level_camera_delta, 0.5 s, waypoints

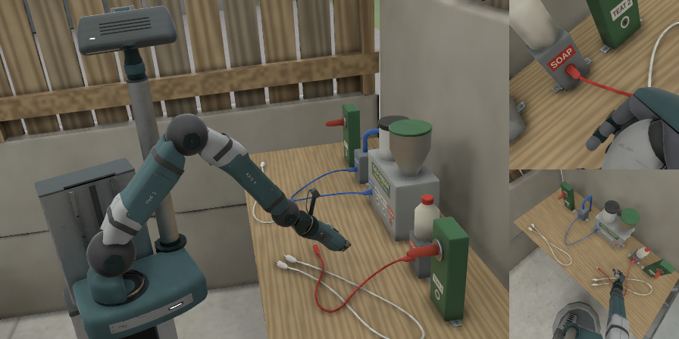R 163 850 1306, 36 52 77, 62 48 -62, 13, tips 15 27 124, 15 67 125, 7 43 74. Base. Camera 1780, -5 42 91, 99 11 0

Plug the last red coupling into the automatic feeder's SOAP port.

R429510540469454465499t500500500i500500500m500499500 B500500500
